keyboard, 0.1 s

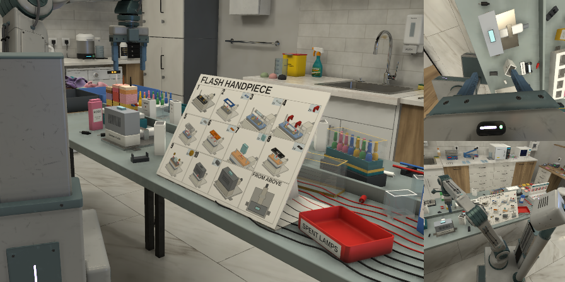R -252 116 1331, -1 100 -1, 87 1 50, 75. Base. Camera 384, 1 25 97, 100 -2 0

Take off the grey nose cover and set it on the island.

> a10 f16 w16 q1
